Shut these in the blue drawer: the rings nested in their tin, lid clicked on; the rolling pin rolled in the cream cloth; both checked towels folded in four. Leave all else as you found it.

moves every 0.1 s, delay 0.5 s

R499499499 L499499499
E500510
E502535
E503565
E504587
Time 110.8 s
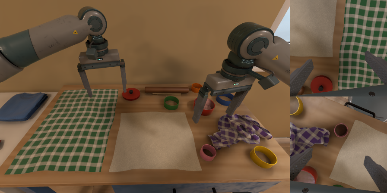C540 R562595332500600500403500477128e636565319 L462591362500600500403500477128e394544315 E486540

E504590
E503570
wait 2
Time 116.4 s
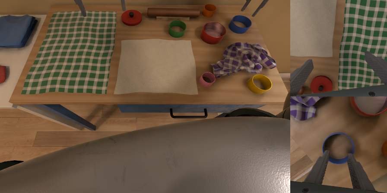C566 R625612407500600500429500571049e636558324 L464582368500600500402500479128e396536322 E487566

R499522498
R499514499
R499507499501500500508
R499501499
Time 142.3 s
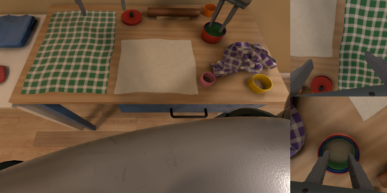C566 R586614389500600500429500571044e638556322 L464582368500600500402500479128e396536322 E487566

R521497451
R521499451
R522499451499500500495
R522499451
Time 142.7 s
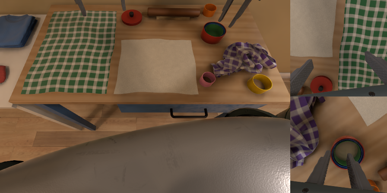C566 R590604379500600501429500571038e645553313 L464582368500600500402500479128e396536322 E487566

R522499451
R521499451
R521499451
R521499451
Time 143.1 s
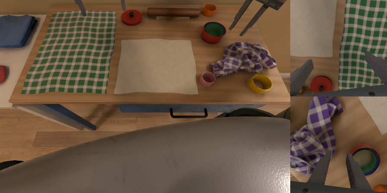C566 R597603364500600501429499571033e654551299 L464582368500600500402500479128e396536322 E487566

R522499451
R522500450
R521502451e508490443
R520509454
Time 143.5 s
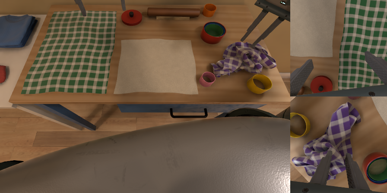C566 R603603350500600501429500571033e659549286 L464582369500600500402500479128e396536322 E487566

R518517458
R515529466
R510538475
R506541485
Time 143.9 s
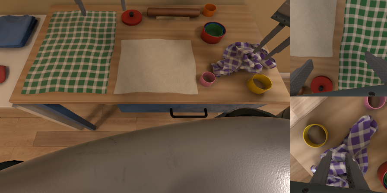C566 R612604333500600501429500571033e664543263 L464582369500600500402500479128e396536323 E487566

R502539492
R500533497
R499527498
R499519499e501504505
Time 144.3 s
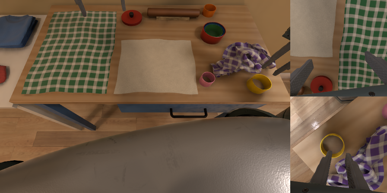C566 R617609322500600501429500571033e664541251 L464582369500600500402500479128e396536323 E487566

R500513499
hold
R499502499500500500504
hold
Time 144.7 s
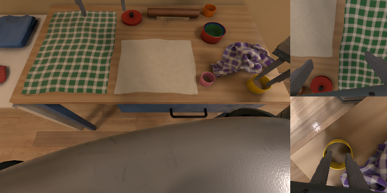C566 R618623318500600500429500571033e664540248 L464583369500600500402500479128e396536323 E487566

hold
hold
R500499499501500500506
hold
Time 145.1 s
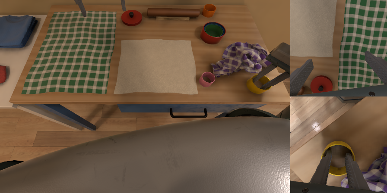C566 R619628318500600500429500571033e664541249 L464582369500600500402500479128e396536323 E487566

R500499499500500500508
hold
hold
hold
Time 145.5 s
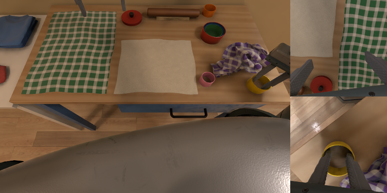C566 R618628318500600500429500571043e664541249 L464583369500600500402500479128e396536323 E487566

hold
hold
hold
hold
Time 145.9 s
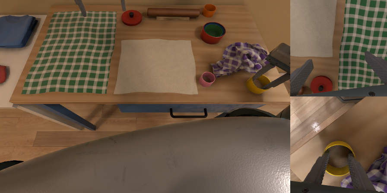C566 R619628318500600500429500571046e664541249 L464583369500600500402500479128e396536323 E487566

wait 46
R499496499
R499492499
R499484499
R499477499
R499468499
R498460500
R496454506
R493453513e501507518
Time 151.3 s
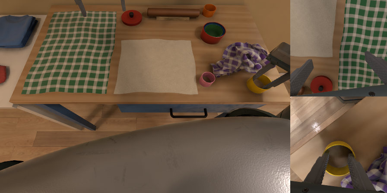C566 R618626318500600500429500571046e664541248 L464583369500600500402500479128e396536323 E487566

R487459525
R482468535
R478480543
R476489547
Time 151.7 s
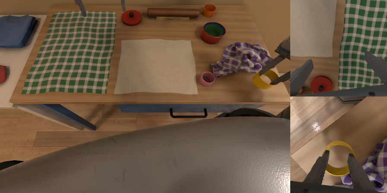C566 R618616318500600500429500571046e664540247 L464583369500600500402500479128e396536323 E487566

R475495549
R475498549
R475499549
R475499549
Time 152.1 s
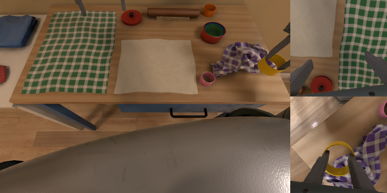C566 R614603329500600500429500571046e664543261 L464582369500600500402500479128e396536323 E487566

R475499550
R475498550
R475498550e475507554
R476498549e474506549
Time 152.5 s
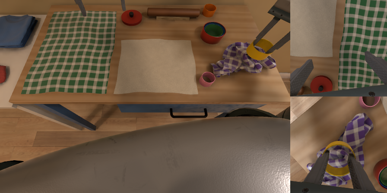C566 R607602343500600499429500571046e662546276 L464582369500600500402500479128e396536323 E487566

R476498549
R476499549
R475500549
R476503548
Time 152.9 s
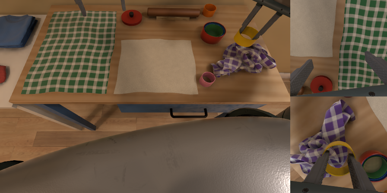C566 R599602359500600499429500571046e655550295 L464582369500600500402500479128e396536322 E487566

R480512540
R485523530
R491528517
R496528508
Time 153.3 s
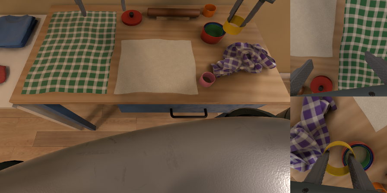C566 R591602377500600499429501571046e644553314 L464582369500600500402500479128e396536322 E487566

R498522502
R499515500
R499508499
hold
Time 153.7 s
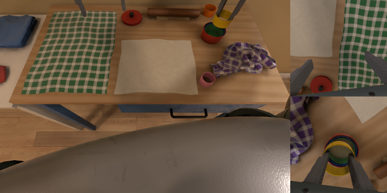C566 R586608389500600499429501571046e637556323 L464583368500600500402500479128e396536322 E487566

hold
hold
R499501499
R499505499
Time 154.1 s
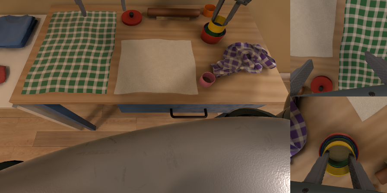C566 R585615390500600500429500571046e637559323 L464582368500600500402500479128e396536322 E487566

R499510499
R500514499
R500516499
R500517499
R499517499
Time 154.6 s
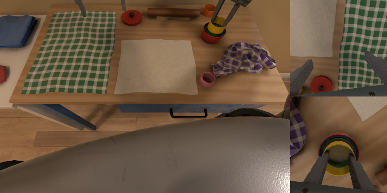C566 R585616390500600500429500571046e637559323 L464582368500600500402500479128e396536322 E487566

R499517499
R499514498
R499511498
hold
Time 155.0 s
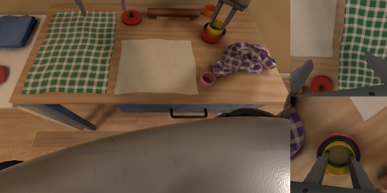C566 R585620390500600500429500571046e637560322 L464582368500600500402500479128e396536322 E487566

hold
R500500499
hold
hold
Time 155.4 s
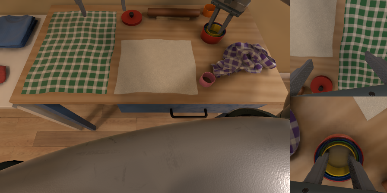C566 R585626390500600500429500571046e637563322 L464582368500600500402500479128e396536322 E487566

R500500499500500500496
hold
hold
hold
R499498499500500500495
